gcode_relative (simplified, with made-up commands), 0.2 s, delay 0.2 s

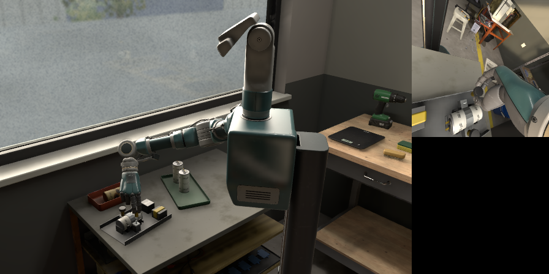R 489 -273 945, 0 0 -100, -34 94 0, 20, tips 15 30 124, 24 65 125, 6 65 125, -10 42 56, -22 41 51. Base. Camera 31 973 1800, 14 -91 -39, -99 -16 1

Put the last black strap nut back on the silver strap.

G91 G1 X1.1 Y-1.8 Z-5.4 A0.2 B0.3 C8.7 S5.6
